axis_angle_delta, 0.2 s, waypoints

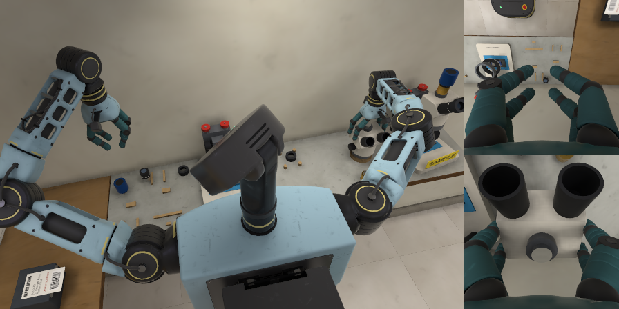R 538 -527 983, 0 1 -100, -8 100 1, 98, tips 18 -57 132, 19 57 132, -19 57 132, -19 -57 132. L 384 301 1294, 0 0 -100, -1 100 0, 20, tips 18 18 131, 19 -18 131, -19 -18 131, -19 18 131. Base. Camera -284 71 1875, 68 -7 -73, -18 -98 -8

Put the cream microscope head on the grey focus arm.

right position: 0.0 0.0 0.6; rotation: -0.59 0.78 -0.22 0.1; gripper: 8.3; thumb: 0.0 3.8 0.0; index: 0.0 -6.1 -0.9; middle: 0.0 -6.1 -0.9; ring: 0.0 5.9 -0.7
left position: 0.0 0.0 0.0; gripper: 2.1; thumb: 0.0 0.0 0.0; index: 0.0 0.0 0.0; middle: 0.0 0.0 0.0; ring: 0.0 0.0 0.0
base: 0.0 0.0 0.0
